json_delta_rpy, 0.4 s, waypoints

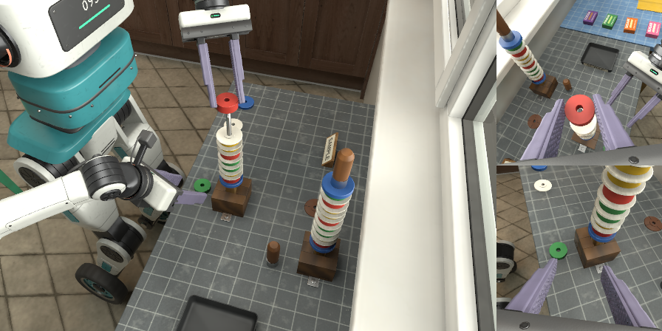R 408 -131 125, 17 62 -77, 96 -27 0, 67. L 469 -41 337, 40 -51 -76, -79 -62 0, 43. Base. Camera 763 -587 870, -27 59 -76, 91 42 0

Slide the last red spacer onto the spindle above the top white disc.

{"right": {"position": {"x": -0.3, "y": 0.9, "z": -0.4}, "rotation": {"roll": 0.1, "pitch": -0.3, "yaw": -0.1}}, "left": {"position": {"x": 2.7, "y": -1.0, "z": -4.0}, "rotation": {"roll": -0.1, "pitch": 0.0, "yaw": -0.1}, "grip": 0.26}}
